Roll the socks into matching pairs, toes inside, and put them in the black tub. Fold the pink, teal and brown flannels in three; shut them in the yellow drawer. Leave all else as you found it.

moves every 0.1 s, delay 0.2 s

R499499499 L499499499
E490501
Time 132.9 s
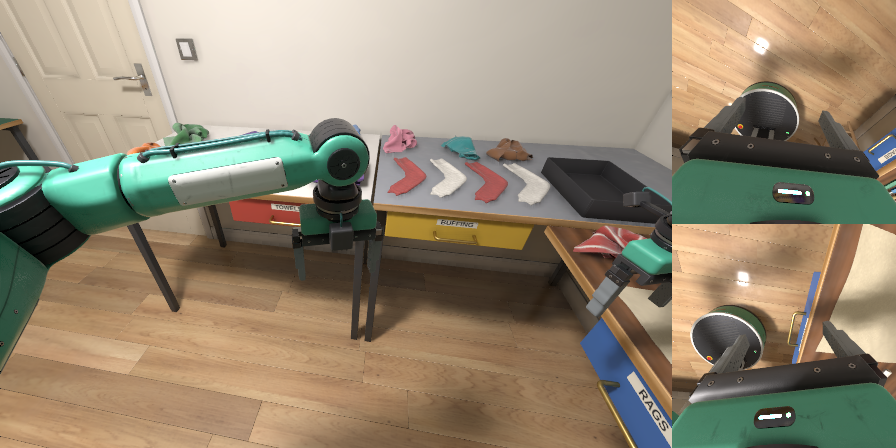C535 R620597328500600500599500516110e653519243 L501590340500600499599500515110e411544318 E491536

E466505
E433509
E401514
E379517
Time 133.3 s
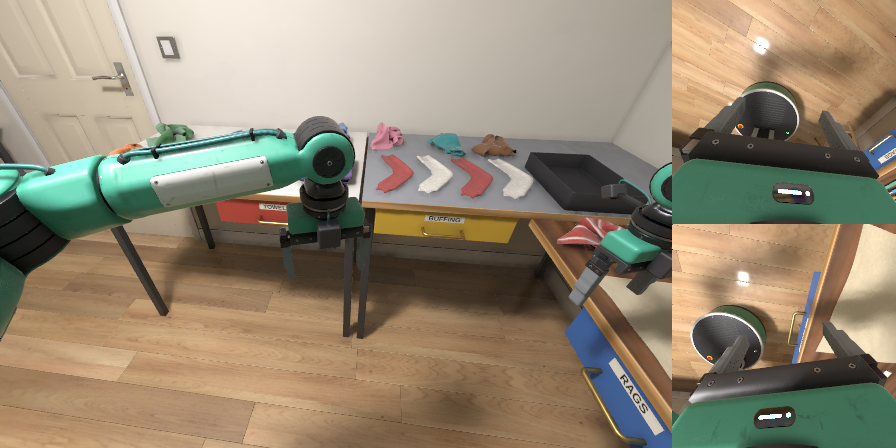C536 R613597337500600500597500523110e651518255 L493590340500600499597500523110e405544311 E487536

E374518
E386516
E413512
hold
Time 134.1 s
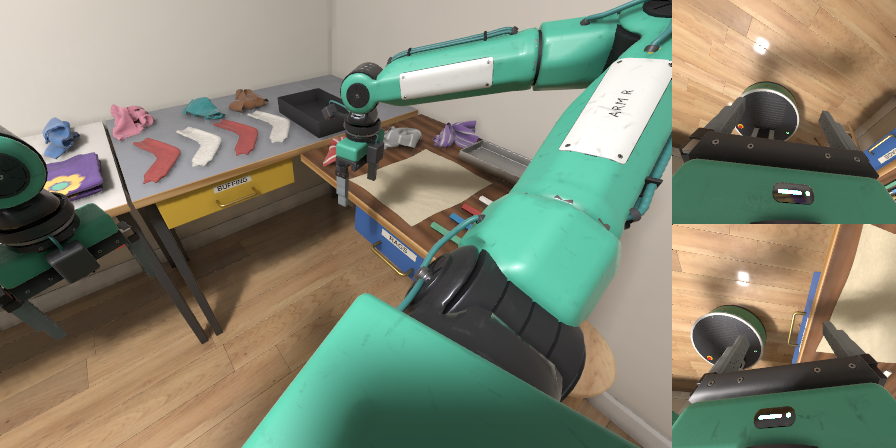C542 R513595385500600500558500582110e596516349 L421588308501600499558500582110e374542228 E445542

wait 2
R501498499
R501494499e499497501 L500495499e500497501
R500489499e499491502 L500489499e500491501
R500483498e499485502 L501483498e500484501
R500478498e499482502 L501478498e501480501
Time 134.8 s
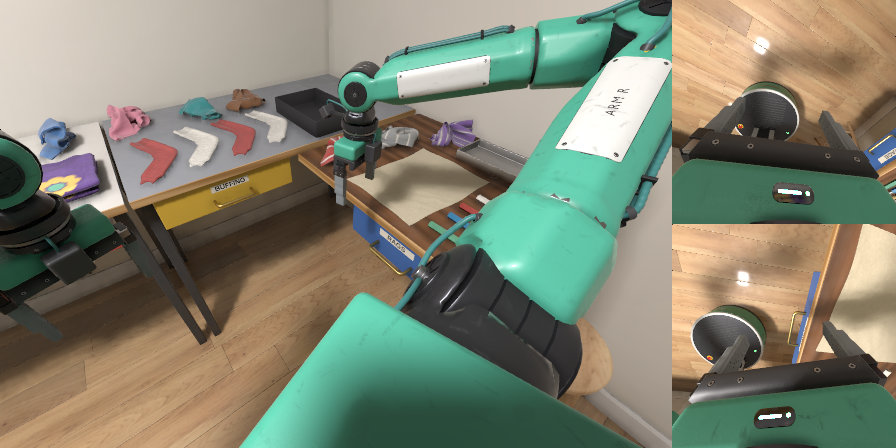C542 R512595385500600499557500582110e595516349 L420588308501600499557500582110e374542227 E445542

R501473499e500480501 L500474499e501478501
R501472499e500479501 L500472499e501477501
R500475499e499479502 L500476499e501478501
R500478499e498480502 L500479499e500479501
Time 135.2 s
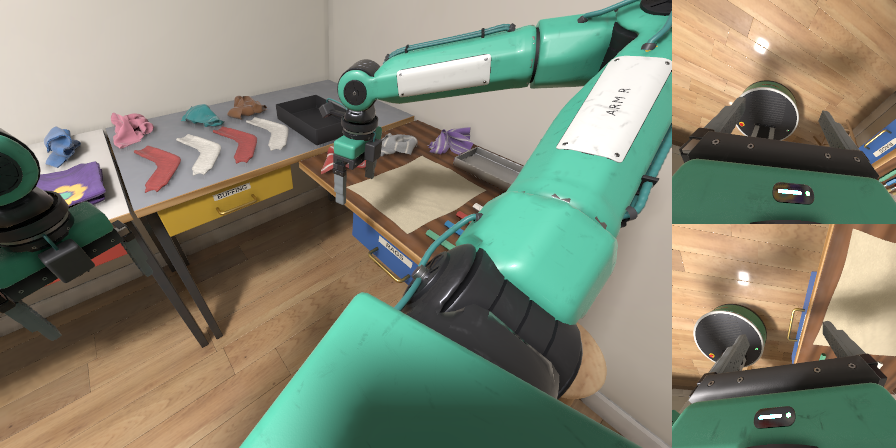C542 R512594385500600499557500582110e596516349 L420586308501600499557500582110e374541227 E445542

R500479499e499481502 L500479499e500480501
R500478499e499480502 L501478498e500480501
R500478498e499480502 L501478498e500479501
R500478498e499480502 L500478498e500479501
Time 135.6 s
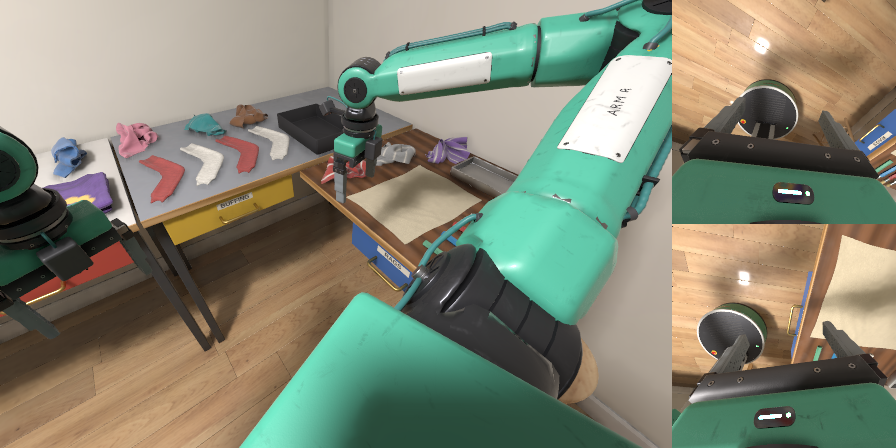C542 R512593385500600499557500582110e596516349 L420586308501600499557500582110e374541227 E445542

R501477498e499480502 L500477499e501479501
R501478499e499480502 L500478499e500480501
R500477499e499480502 L500478499e501479501
R500478499e499481502 L500479498e500480501
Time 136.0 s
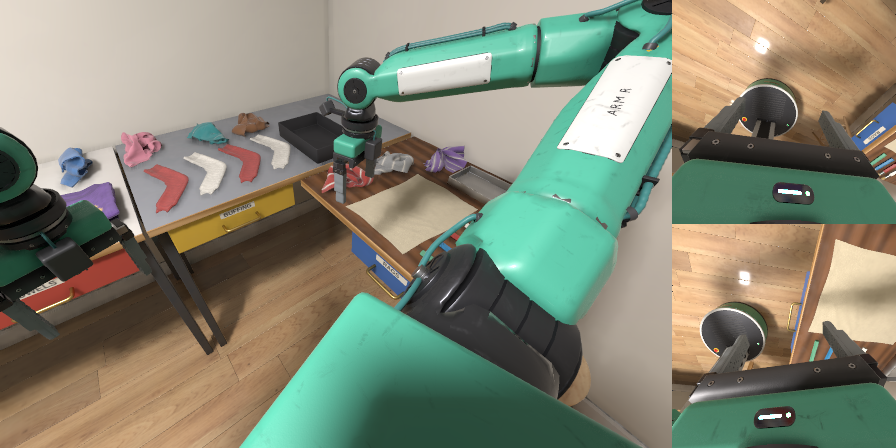C542 R512593385500600500557500582110e596515349 L420586307501600499557500582110e374540227 E445542

R500478498e499481502 L501479498e500480501
R500480498e499481502 L501480498e500481501
R501483499e498482503 L500483499e500483501
R501489499e498487503 L500489499e500488501
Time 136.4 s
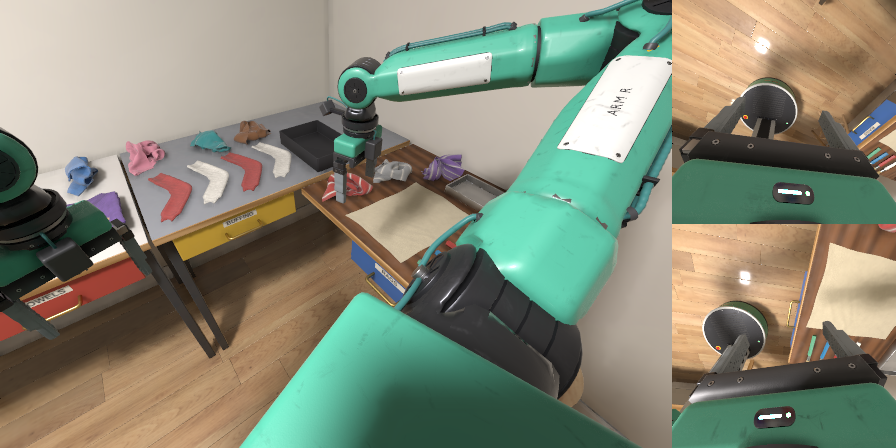C542 R512593385500600500557500582110e596516349 L420586307501600499557500582110e374541227 E445542

hold
hold
hold
hold
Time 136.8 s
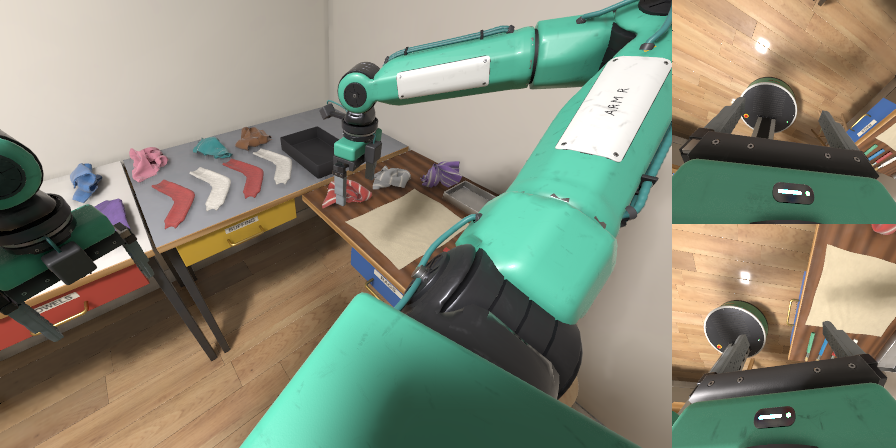C542 R512595385500600500557500582110e595516349 L420588308501600499557500582110e374542227 E445542

hold
hold
B504499499
B509497497
B516495494
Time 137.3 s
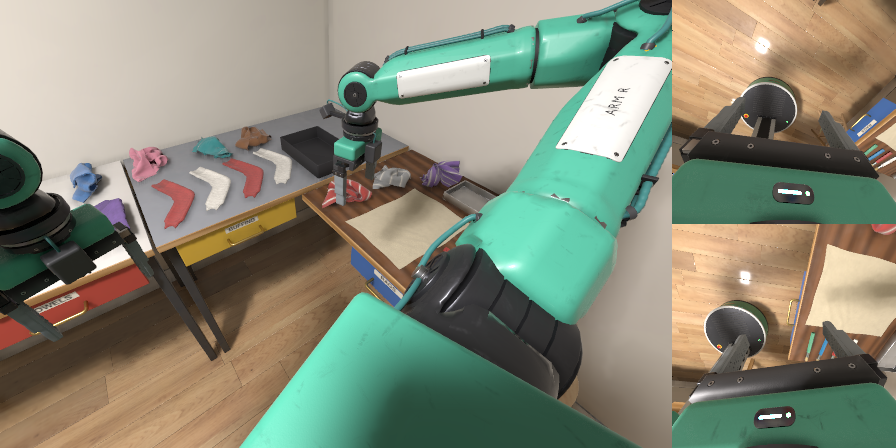C542 R512595385500600500557500582110e595516349 L420588308501600499557500582110e374542227 E445542

B522493492
B528491490
B533489489
B538487487
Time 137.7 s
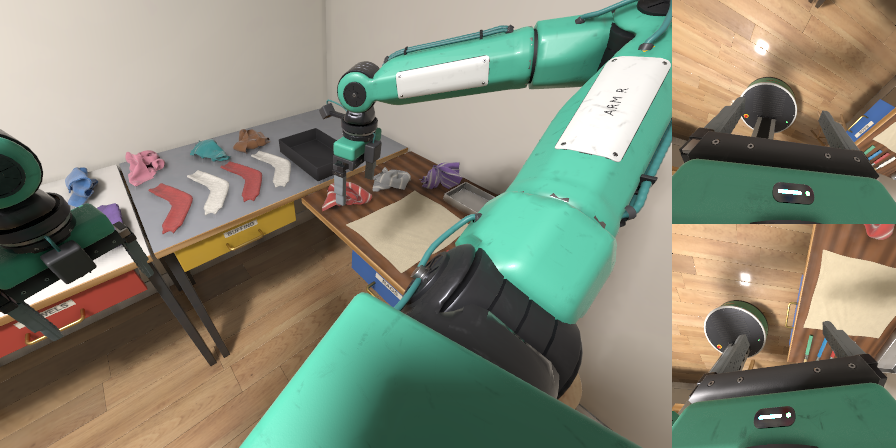C542 R512595385500600500557500582110e594516351 L420587308500600500557500582110e373542230 E445542

B543485485
B548484483
B552483481
B555481480
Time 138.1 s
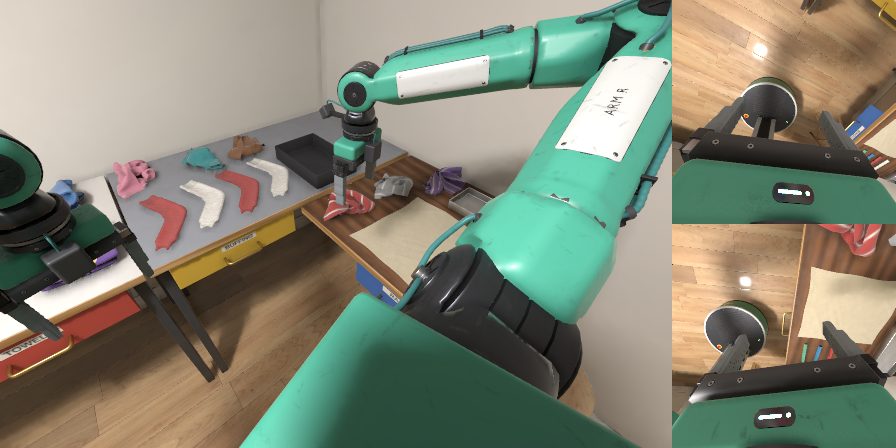C542 R512595385500600500557500582110e595516350 L420587308501600500557500582110e374542228 E445542

B558480479
B561479479
B563479478
B564478477
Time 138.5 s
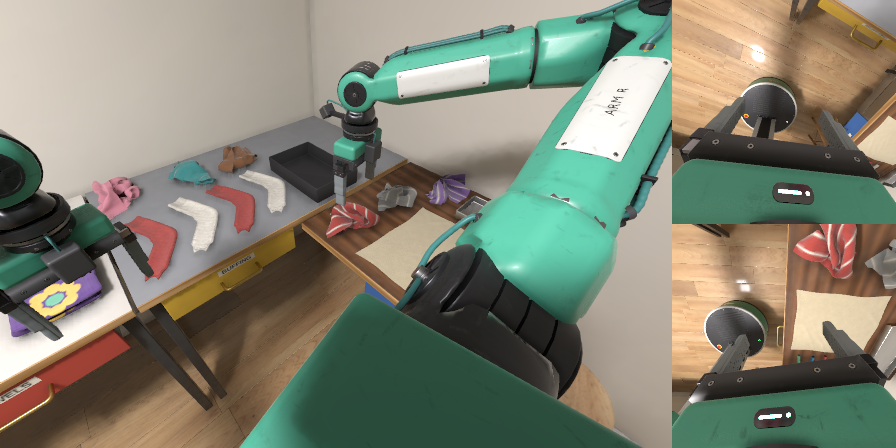C542 R512595385500600500557500582110e595516350 L420587308501600499557500582110e374542228 E445542

B564478477
B564478477
B563479478
B562479478
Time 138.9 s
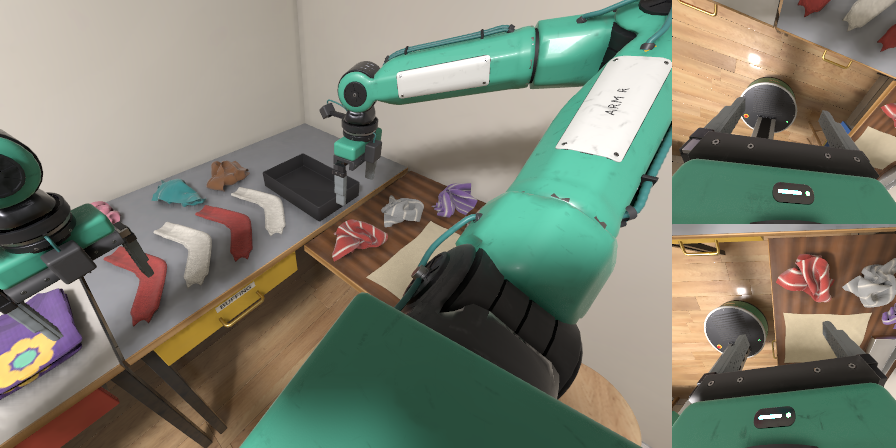C542 R512595385500600500557500582110e596516349 L420588308501600499557500582110e374542227 E445542

B561479479
B559480479
B555482480
B551483481
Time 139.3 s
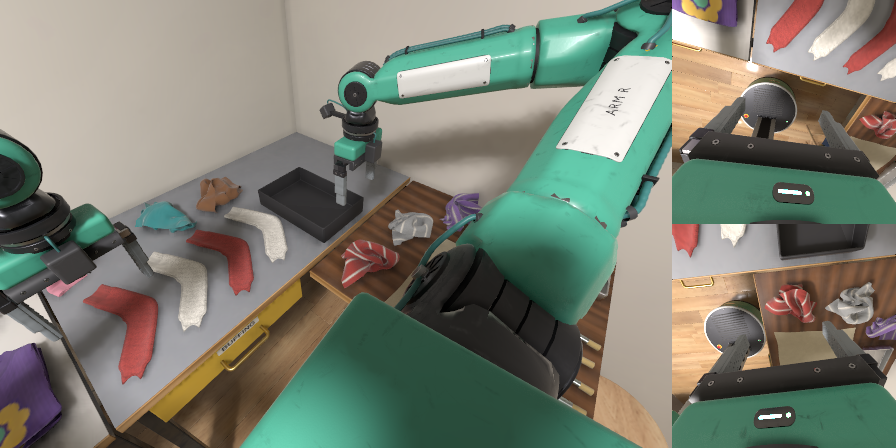C542 R512595385500600500557500582110e596516349 L420587308501600499557500582110e374542227 E445542

B547484483
B543485485
B538487487
B533489489
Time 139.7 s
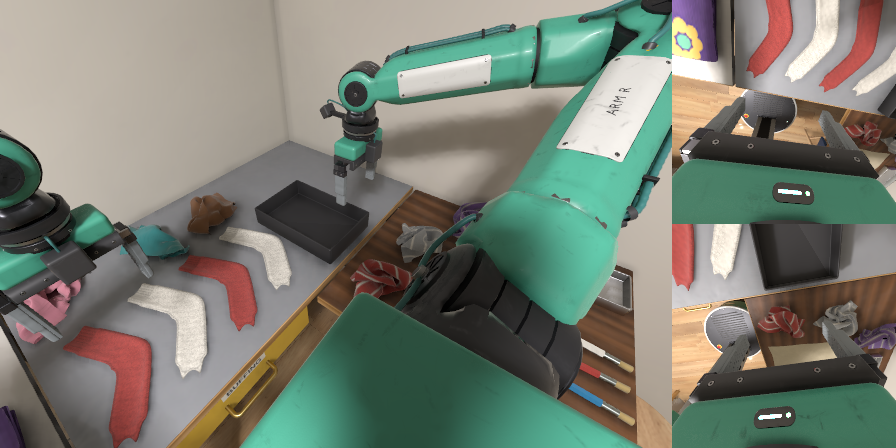C542 R512595385500600499557500582110e595516350 L421587307501600499557500582110e373542230 E445542

B527491490
B521493492
B515495495
B509498497
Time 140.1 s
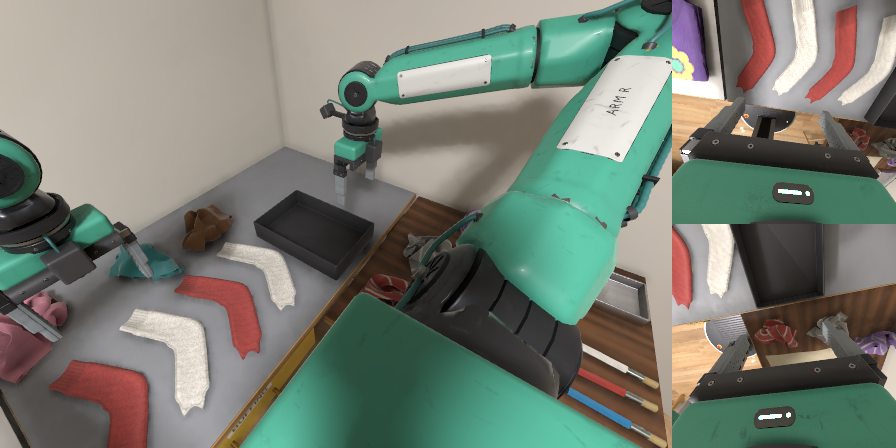C542 R512595385500600499557500582110e596516348 L421588307501600499557500582110e375542227 E445542

hold
hold
hold
hold
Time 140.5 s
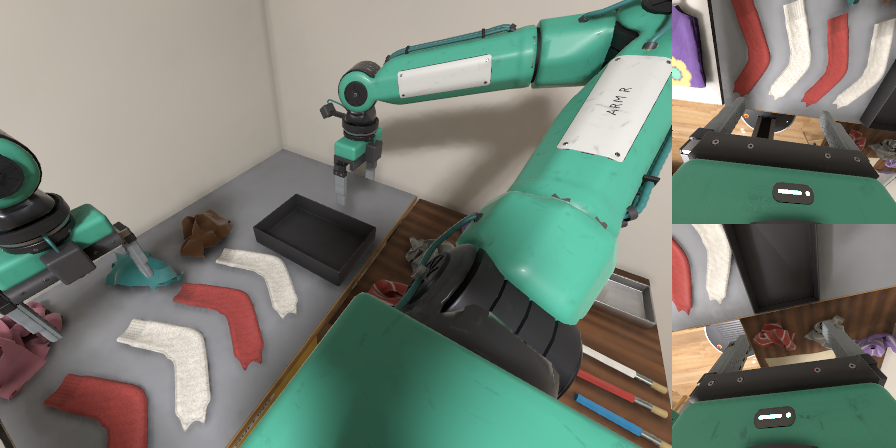C542 R512595385500600499557500582110e596516348 L421587307501600499557500582110e374542227 E445542

hold
hold
hold
hold
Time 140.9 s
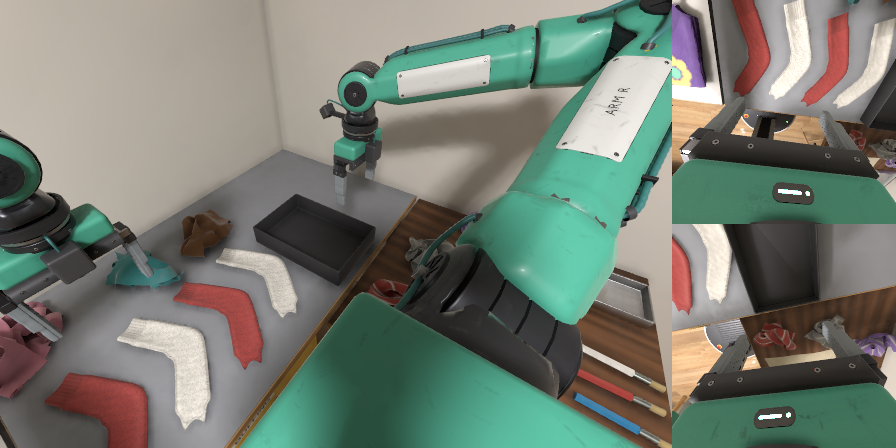C542 R512595385500600500557500582110e595516349 L420587308501600499557500582110e374542227 E445542

E504501
E523506
E554515
E588525
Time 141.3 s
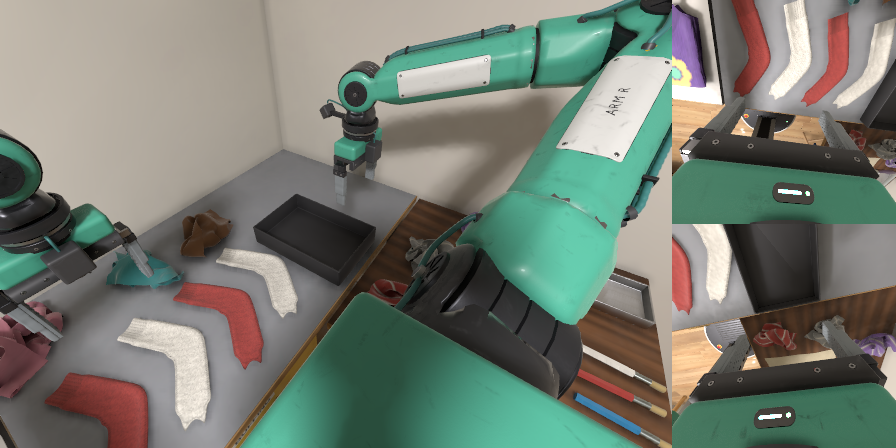C542 R513595385500600500557500582110e596516349 L421587308501600499558500582110e374542228 E445542

E613532
E622534
E613531
E587524
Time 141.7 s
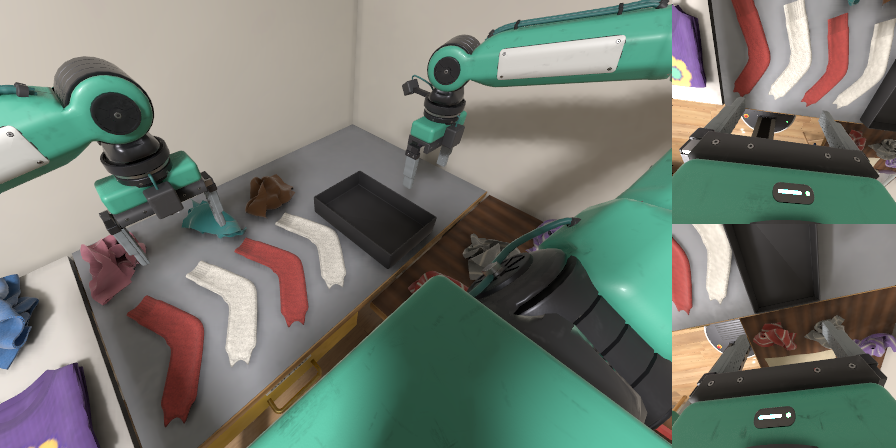C547 R559593375500600500579500561110e627514316 L448586329500600499580500561110e379540267 E463547

hold
hold
hold
hold
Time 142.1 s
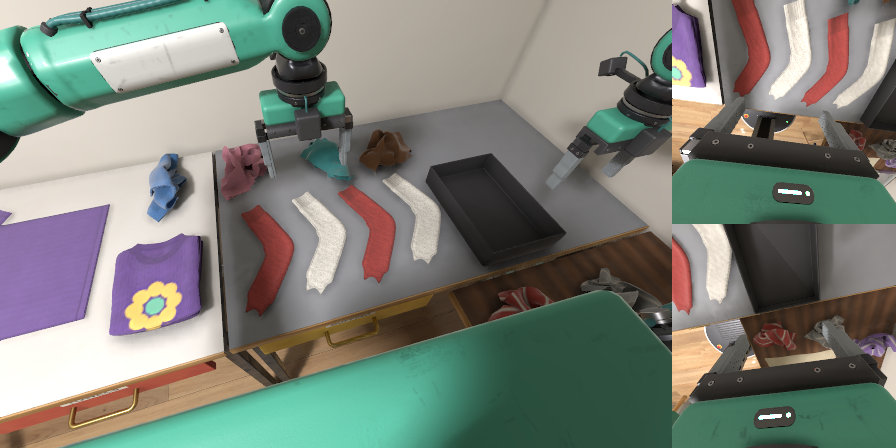C553 R612591342500600500597500524110e651512260 L492584344500600499597500524110e404538314 E486553

hold
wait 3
R499500499
R499503500500501501500e504509503
R500506502500501503500e506515504
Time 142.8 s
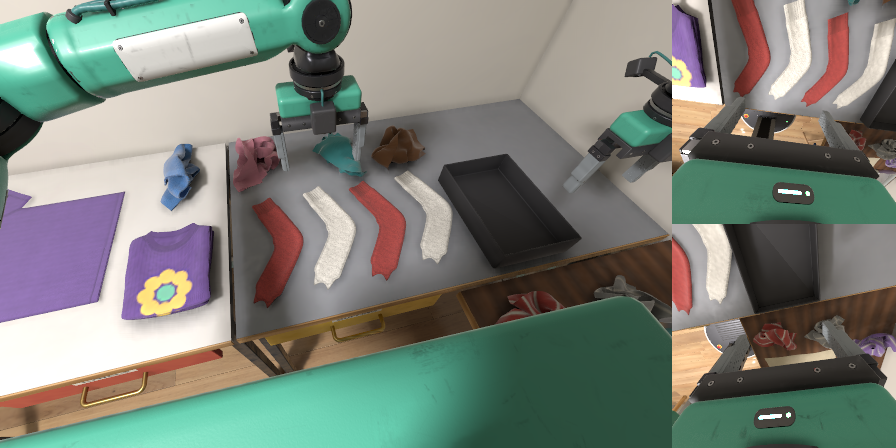C554 R615591339500600500598500521110e651512256 L495584345500600499598500521110e406538317 E488554

R500509503500502504500e508520504
R498512504500502505500e509525505
R495516506500502506500e510530508
R493520509500502507500e510535511
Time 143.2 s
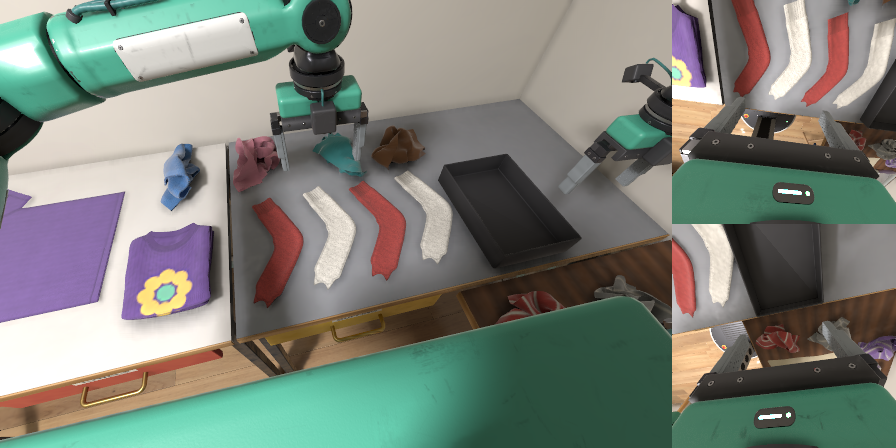C554 R615595340495600499598505519110e653517256 L495584345500600499598500521110e406538317 E488554

R490522511500502507500e509540514
R485525513499502508500e507543519
R480526516499501508500e504546525
R474527518498499508500e501547530
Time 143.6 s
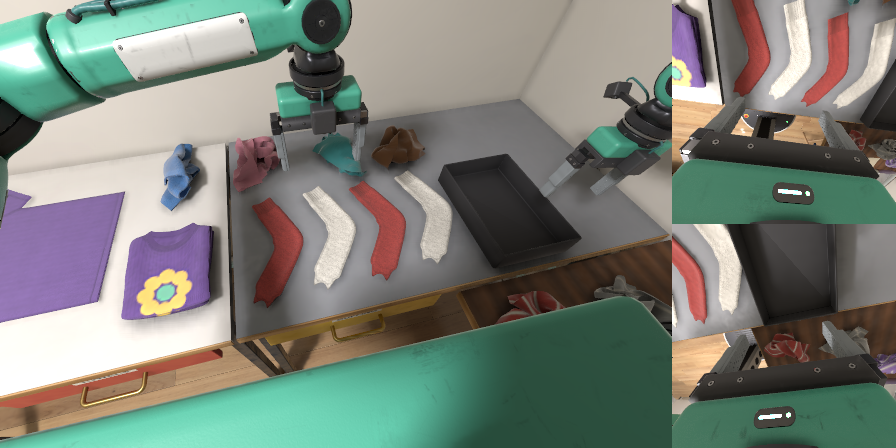C554 R611604345484599499598515516110e657531260 L495583345500600499598500521110e406538317 E488554

R467526520498498507500e497545534
R461525523498497506500e493545539
R456523524498495505500e487542544
R451520525499493504500e482536547
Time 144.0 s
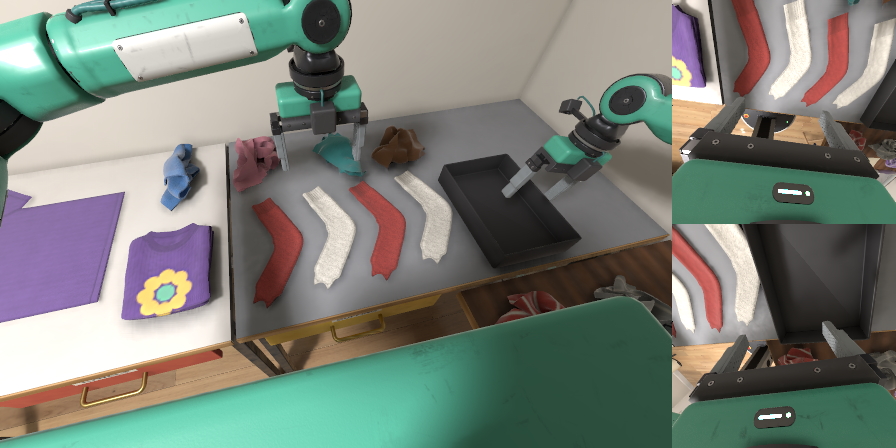C554 R599616353473596496595527517110e658550271 L495584344500600499598500521110e406538317 E488554

R447515525500492502500e476527552
R444511524500492500500e472521553
R443506524500491499500e468514553
R443502523501491498500e465509551
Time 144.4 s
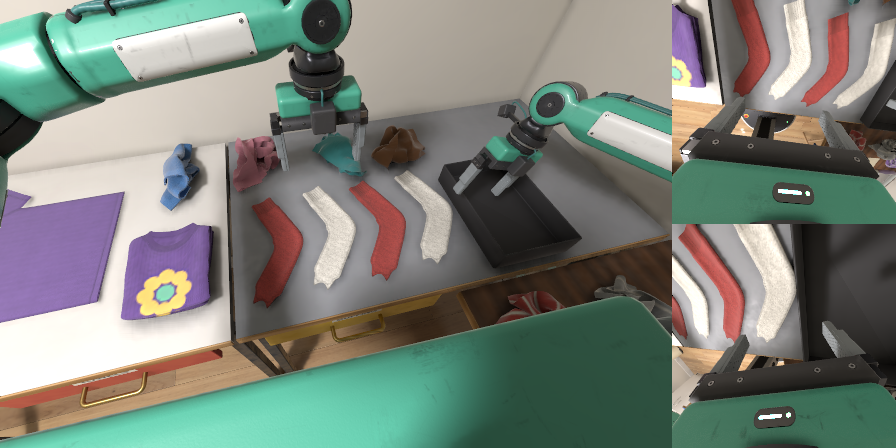C554 R578624364470595490591532526110e651565291 L495583344500600499598500521110e406538317 E488554

R446498521502491496500e462501550
R449495519503491494500e462494546
R452492517504491493500e460490543
R456490515505491493500e462486537
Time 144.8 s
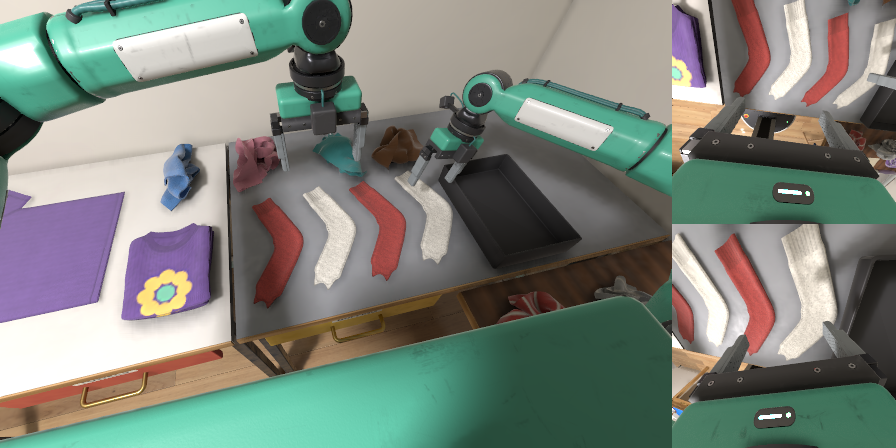C554 R554625374476596487588527538110e636568313 L495584344500600499598500521110e406538317 E488554

R461488514505492492500e462484533
R466487513505494492500e464484528
R470488511505495493500e468481523
R476489509505495494500e474483517
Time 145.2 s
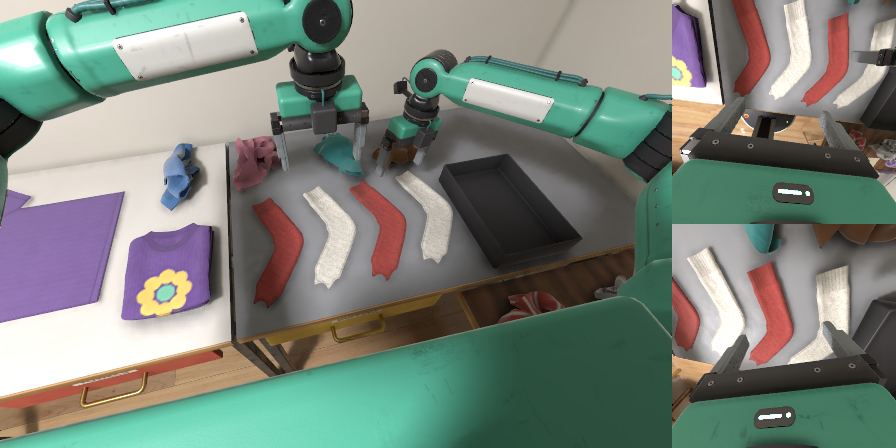C554 R537621381488599491585515551110e620563329 L495583344500600499598500521110e407538317 E488554

R481489507505496494500e477486514
R485490505504497495500e481487511
R490494503503498497500e487493507
R494495501e492497504
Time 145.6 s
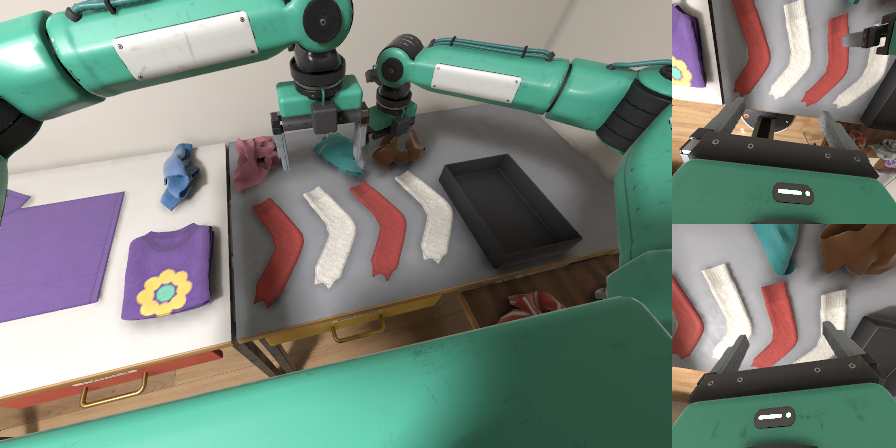C554 R527617386498600498582503557110e609554337 L495583344500600499598500521110e407537317 E488554

Re496500502
R499498499500500499500
hold
hold
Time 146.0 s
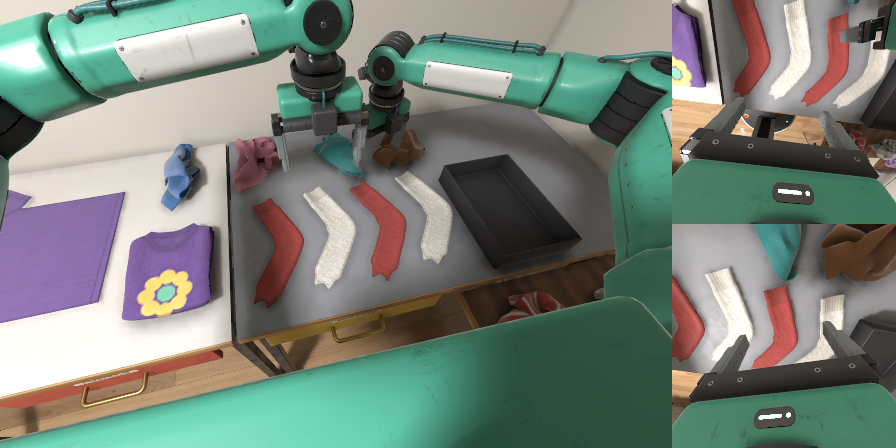C554 R525616386500600500581501558110e606553339 L495584344500600499598500521110e407538317 E488554

hold
hold
R499498498
R499498497
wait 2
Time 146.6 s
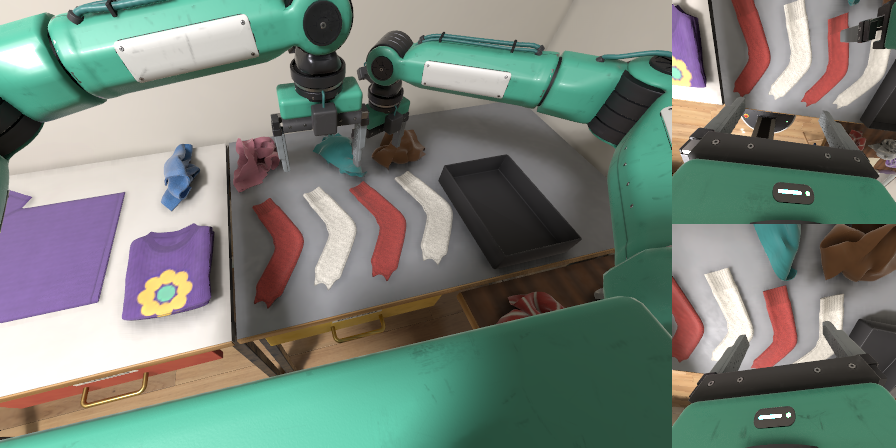C554 R525616386500600500581500558110e605553339 L495584344500600499598500521110e407538317 E488554

hold
R498507500500500500492 L512515496500504500493
R496515500500500500483 L525532493500507500485
R496518500 L530539493500509500500
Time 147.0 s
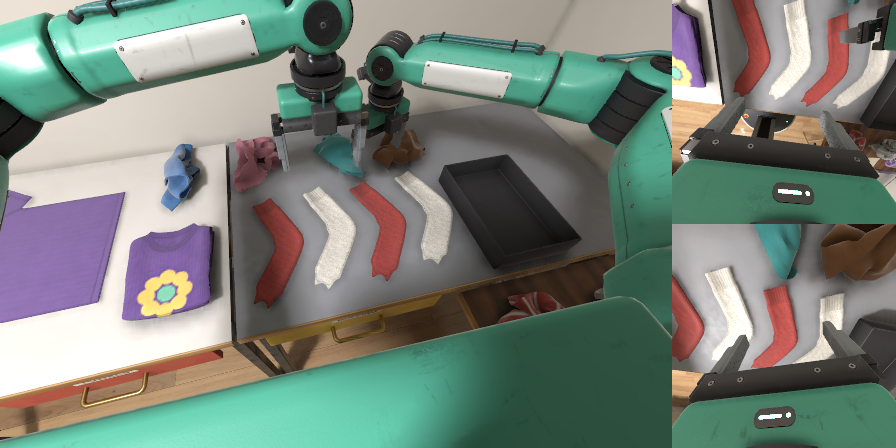C554 R525616386500600500581500558110e605553339 L495584344500600499598500521110e407538317 E488554

R497517500501500500492 L528536493500509500493
R496516500 L526534492501509500500
R496516499500500500492 L525533492501509499493
R496515500 L524532493500509499500
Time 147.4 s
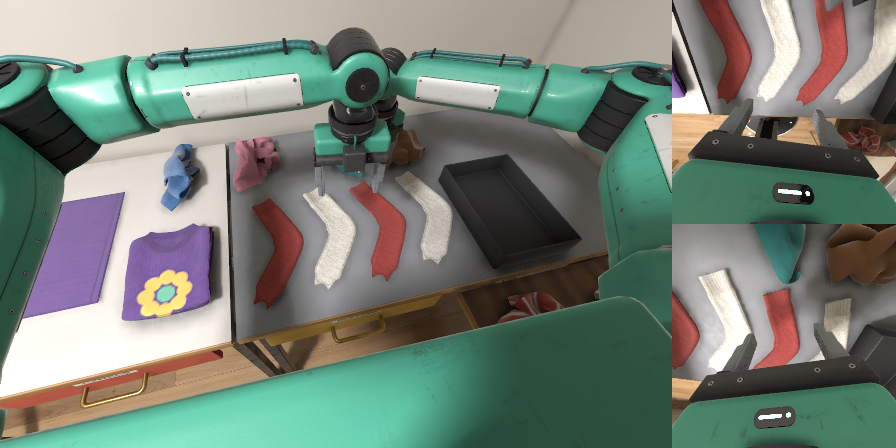C554 R523624386500600500581500558085e604556339 L508601341499600499600501507088e416546320 E488554

R496515500500500500492 L522531494500508500493e521515504
R497515500e495505502 L520529495501508500500
R498513500501500500491 L519528495501509499493
R498511500 L516526495500509499500
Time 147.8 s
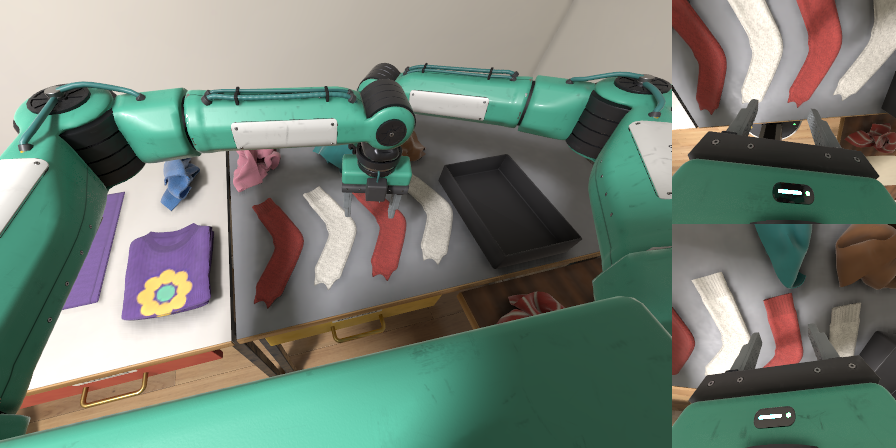C554 R522631387500600500581500558069e602559340 L518614339499600499600501494074e426553322 E488554

R498513499500500500492 L514525496500509500492
R498512499 L512524497501509500500
R499511499 L510524497501509500493
R499510499 L507522498500509500500
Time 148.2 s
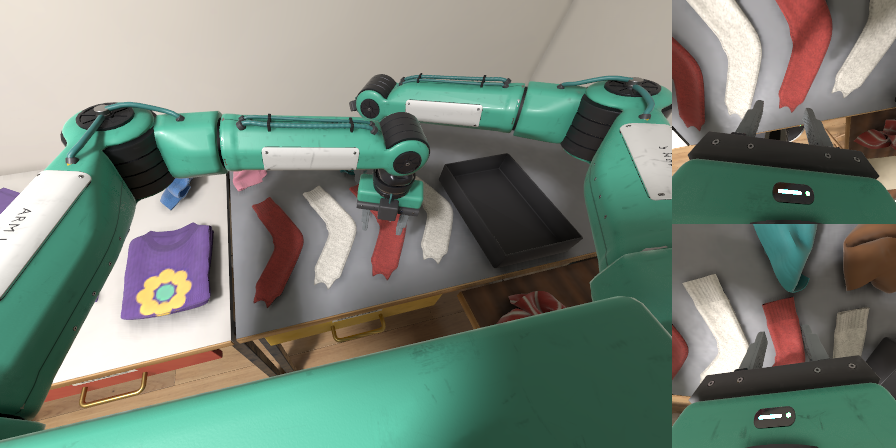C554 R521636387500600500581500558052e600561341 L526626337500600500598500481059e434559323 E488554

R499510499 L504520498500508500500
R499509499 L502519499e505508499
R499509499 L502518499
R499508499 L501517499
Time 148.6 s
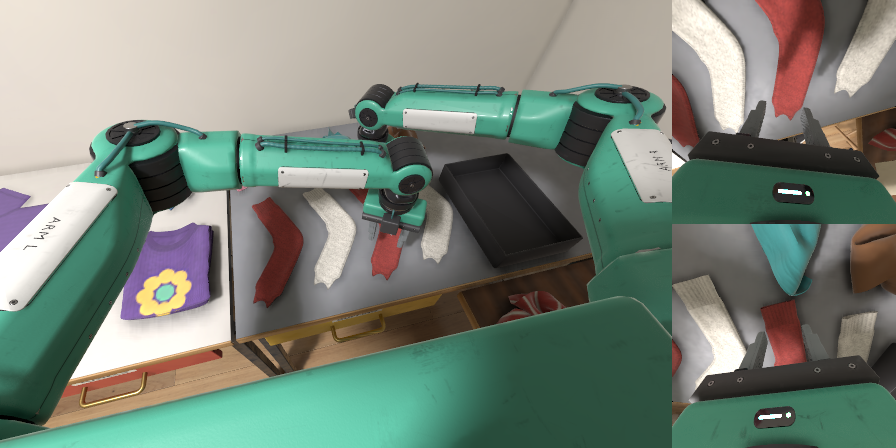C554 R521641387500600500581500558052e600564341 L528635337499600500595501469052e438565323 E488554

R500508499 L501516499500500499500
R499507499 L500514500
R499507499 L500514499
R499506499 L500513499
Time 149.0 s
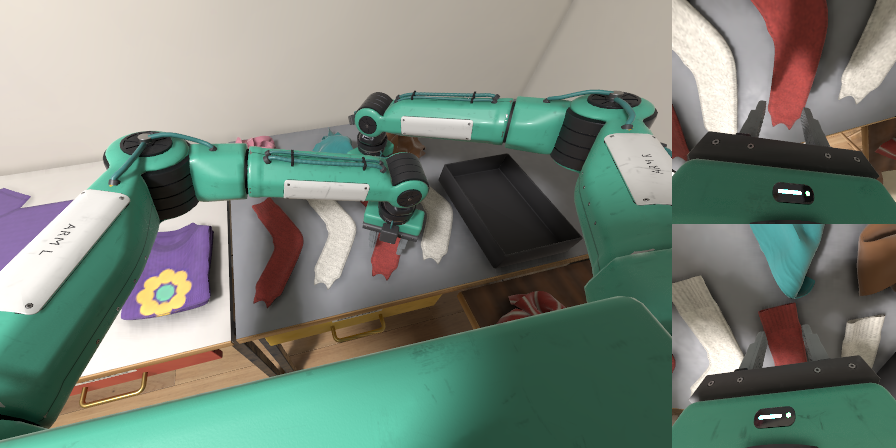C554 R521646387500600500581500558052e599566341 L529643337500600500595500469052e439569322 E488554

R500505499 L500510499
R500503499 L500506499
hold
L499499499
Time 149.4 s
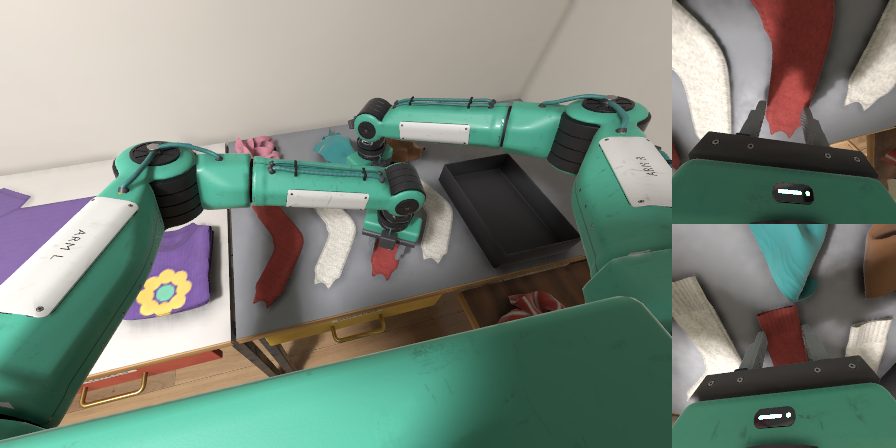C554 R521649387500600500581500558052e598567341 L529649337500600500595500469052e440573321 E488554

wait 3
L499498499
hold
hold
L499499498
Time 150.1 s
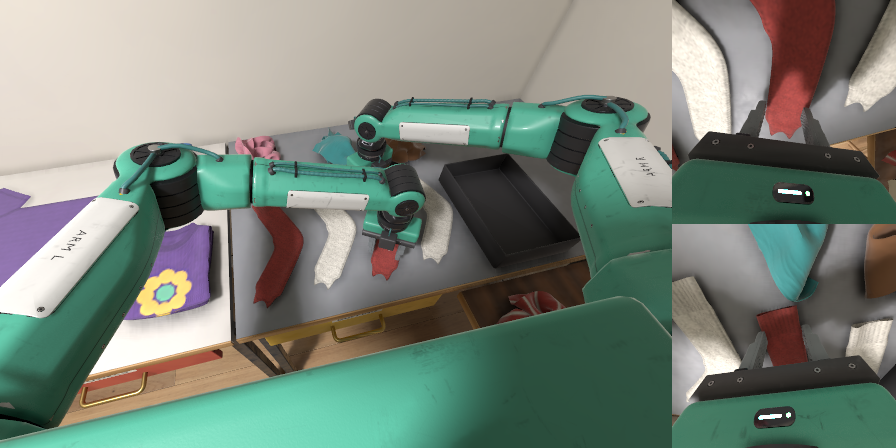C554 R521649387500600500581500558052e598568341 L529649337500600500595500469052e440573321 E488554

hold
L499499499
R499500498 L499500499
R499502499 L500502499
R499504499 L501505499
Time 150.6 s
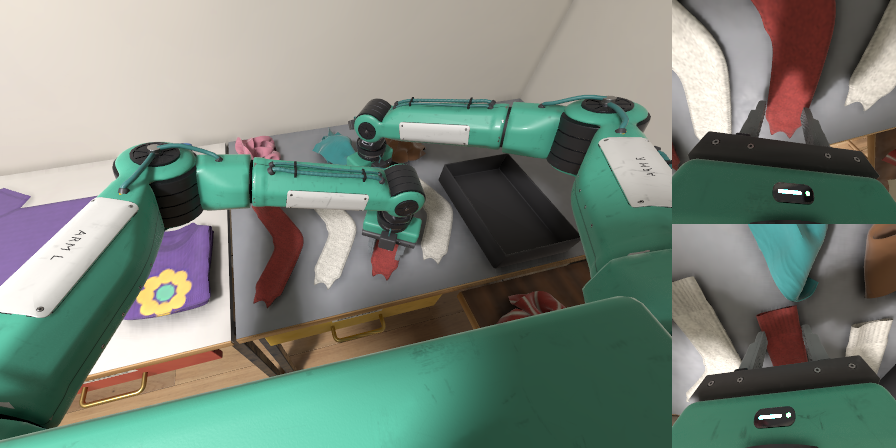C554 R521649387500600500581500558052e598568341 L529649337500600500595500469052e440573321 E488554

R500505499 L501505499
R500505499 L501505498
R499505499 L501505498
R499504498 L500504498
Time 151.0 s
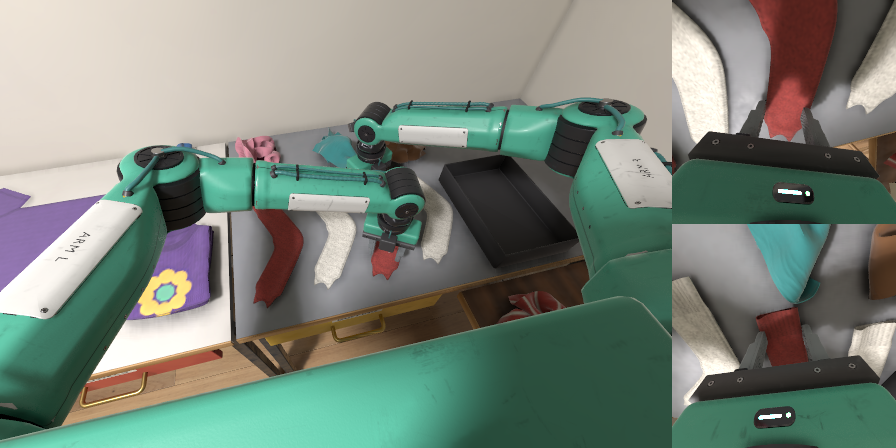C554 R521651387500600500581500558052e598569341 L530650337500600500595500469052e440574321 E488554

hold
hold
R500503499500500500495 L500503499500501501495
hold
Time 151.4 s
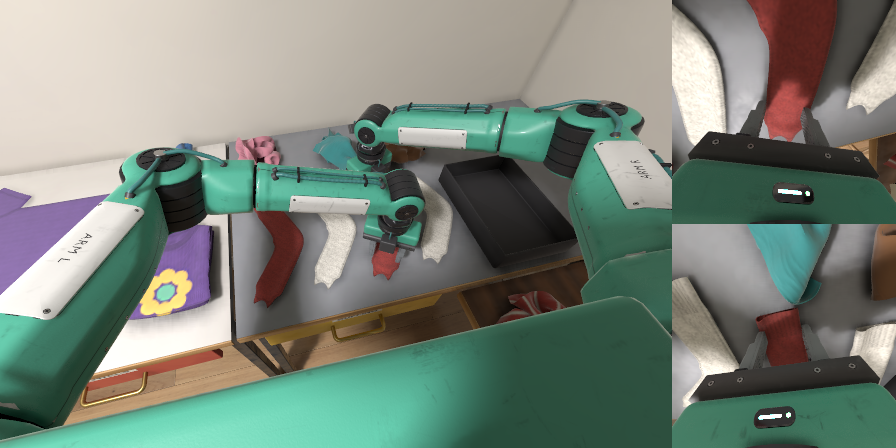C554 R521652388500600500581500558052e598570341 L530652337501600500595499469052e441575321 E488554

R500502499 L499502499500500500500
R500502499500500499496 L498502499500500500496
hold
hold
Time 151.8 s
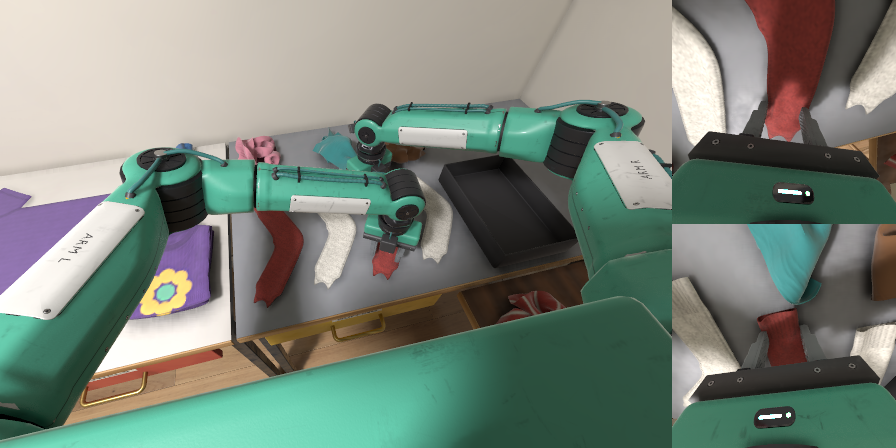C554 R521652388499600500581501558043e598570341 L530651337501600500595499468043e441575321 E488554

R500502499500500500495 L499502499500500501495
hold
R500502499501500499497 L499502499500500500497
hold
